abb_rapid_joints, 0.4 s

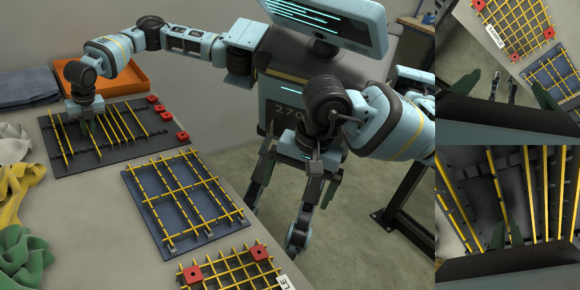R joints 102 93 -82 89 90 -80 -58, 387 -636 36, 0 -1 -100, -82 57 -1, 13. L joints 133 16 -78 78 99 -107 65, 540 59 257, 0 0 -100, 0 -100 0, 110. Torso joints 364. Base. Camera 1065 76 730, -74 -28 -61, -42 90 10
T_ROB_R: MoveAbsJ [102.3,92.7,-81.7,89.5,90.2,-80.5,-58.4], vmax, fine, tool0;
T_ROB_R: g_MoveTo 13.5;
T_ROB_L: MoveAbsJ [132.6,15.6,-78.4,78.4,99.2,-106.8,65.5], vmax, fine, tool0;
T_ROB_L: g_MoveTo 110.0;
Set_torso [363.7];
Set_base [0.0,0.0,0.0];

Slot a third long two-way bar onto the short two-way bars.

T_ROB_R: MoveAbsJ [102.3,92.7,-81.7,89.4,90.2,-80.5,-58.4], vmax, fine, tool0;
T_ROB_R: g_MoveTo 0.5;
T_ROB_L: MoveAbsJ [132.6,15.5,-78.4,78.4,99.2,-106.8,65.4], vmax, fine, tool0;
Set_base [0.0,-0.1,0.0];
